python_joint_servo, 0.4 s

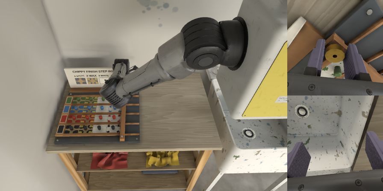R joints -18 23 -20 140 23 -109 22, 221 -185 1028, -2 14 -99, -24 96 13, 94. L joints 14 43 -26 69 48 -71 128, 438 484 874, 0 0 -100, -82 -57 0, 34. Torso joints 582. Base. Camera -408 394 1743, 67 -2 -74, -2 -100 0
right.servo_j([-0.316, 0.408, -0.353, 2.435, 0.400, -1.907, 0.383])
right.gripper.move(0.094)
left.servo_j([0.240, 0.748, -0.447, 1.211, 0.831, -1.244, 2.235])
left.gripper.move(0.034)
torso.move(0.582)
base.move(0.000, 0.000, 0.000)

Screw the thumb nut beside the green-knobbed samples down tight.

left.servo_j([0.236, 0.738, -0.428, 1.207, 0.820, -1.252, 2.298])
left.gripper.move(0.018)
